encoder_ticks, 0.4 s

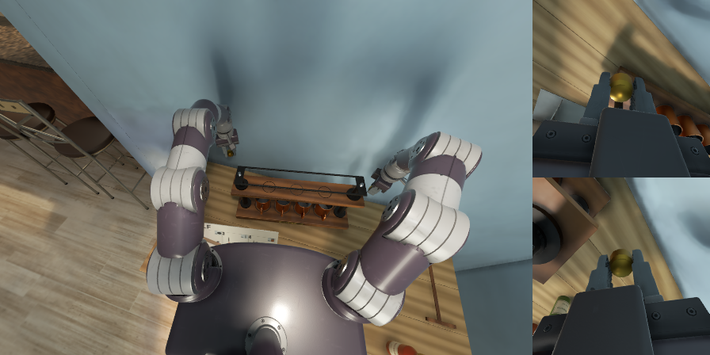R joints 30 38 37 70 5 30 -92, 469 -415 229, 10 -1 -100, 84 -53 9, 29. L joints 5 56 16 58 0 50 15, 587 230 257, 1 0 -100, 33 -94 0, 29. Torso joints 877. Base. Camera 14 6 959, 54 5 -84, 9 -100 0
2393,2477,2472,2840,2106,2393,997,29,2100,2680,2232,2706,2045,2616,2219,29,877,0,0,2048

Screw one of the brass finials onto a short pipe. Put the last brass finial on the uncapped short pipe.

2377,2363,2451,2905,2096,2479,932,16,2074,2543,2271,2825,2044,2595,2646,16,877,0,0,2048
